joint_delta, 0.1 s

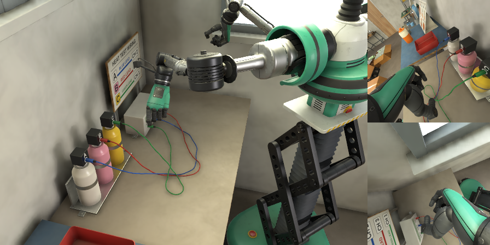R joints 53 -18 -33 71 10 -101 145, 563 139 381, 41 69 -59, 7 -67 -74, 14, tips 17 26 106, 17 68 108, 7 43 74, -10 40 66, -21 39 60. L joints 31 96 -49 107 70 -96 158, 297 558 265, 17 4 -99, 76 -64 10, 32, tips 16 -14 108, 16 -79 109, 6 -44 74, -10 -41 66, -21 -39 60. Torso joints 394. Base. Camera -610 951 989, 69 -40 -60, -50 -86 0

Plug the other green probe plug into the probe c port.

done
